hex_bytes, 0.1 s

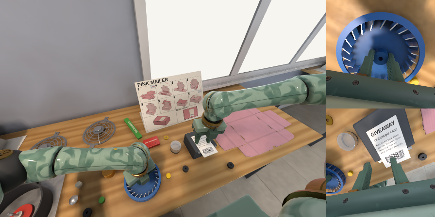R 171 443 280, -1 100 0, 99 1 10, 41. L -87 566 167, -1 100 0, 82 0 58, 27. Base. Camera 1384, 0 67 74, 100 0 0

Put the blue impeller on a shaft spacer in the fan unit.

800800800800800800A1B800800800800800800FFB800800800
